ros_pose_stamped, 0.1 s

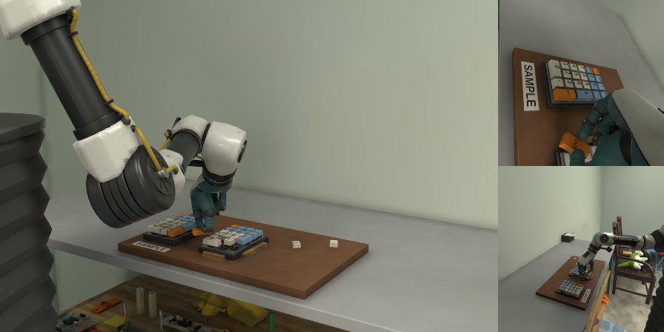R 424 -298 61, -1 1 -100, 84 54 0, 6, tips 17 28 107, 19 55 108, 6 43 72, -9 41 64, -21 40 58. Base. Camera -772 -684 485, 95 23 -22, 23 -97 -1
pose: {position: {x: 0.4242, y: -0.2978, z: 0.0615}, orientation: {x: -0.479, y: -0.878, z: -0.002, w: 0.005}}
gripper: {position: 0.0060}
thumb: {thumb_x: 0.0172, thumb_y: 0.0282, thumb_z: 0.1067}
index: {index_x: 0.0187, index_y: 0.0551, index_z: 0.1078}
middle: {middle_x: 0.0063, middle_y: 0.0432, middle_z: 0.0721}
ring: {ring_x: -0.0094, ring_y: 0.0407, ring_z: 0.0643}
little: {little_x: -0.0211, little_y: 0.0395, little_z: 0.0582}
base: {forward: 0.0000, left: 0.0000, turn_left: 0.000}

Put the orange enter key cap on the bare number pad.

pose: {position: {x: 0.4261, y: -0.3104, z: 0.0611}, orientation: {x: -0.631, y: -0.776, z: -0.001, w: 0.000}}
gripper: {position: 0.0051}
thumb: {thumb_x: 0.0172, thumb_y: 0.0287, thumb_z: 0.1063}
index: {index_x: 0.0188, index_y: 0.0542, index_z: 0.1077}
middle: {middle_x: 0.0062, middle_y: 0.0432, middle_z: 0.0719}
ring: {ring_x: -0.0095, ring_y: 0.0409, ring_z: 0.0643}
little: {little_x: -0.0209, little_y: 0.0395, little_z: 0.0581}
